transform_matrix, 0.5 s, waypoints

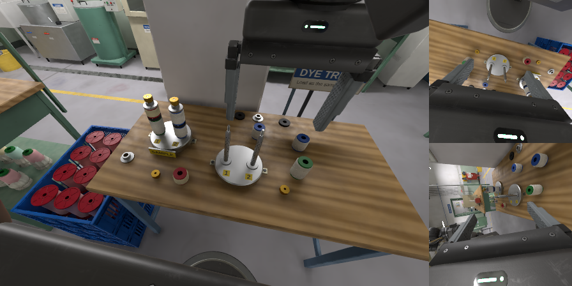R 446 -424 357, 33 84 -43, 11 -49 -86, 110. L 315 -35 418, 0 0 -100, 0 100 0, 110. Base. Head 11 49. Camera 127 14 560, 65 12 -75, 19 -98 0
right matrix: 0.938 0.111 0.329 0.446 -0.236 -0.491 0.838 -0.424 0.255 -0.864 -0.435 0.357; gripper: 0.110
left matrix: -1.000 -0.001 0.001 0.315 -0.001 1.000 0.001 -0.035 -0.001 0.001 -1.000 0.418; gripper: 0.110
base: 0.000 0.000 0.000
head: 0.188 0.851

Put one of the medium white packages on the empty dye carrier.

right matrix: 0.830 0.517 0.210 0.512 0.229 -0.658 0.717 -0.350 0.509 -0.547 -0.665 0.310
left matrix: -1.000 -0.001 0.000 0.315 -0.001 1.000 0.000 -0.034 0.000 0.000 -1.000 0.418
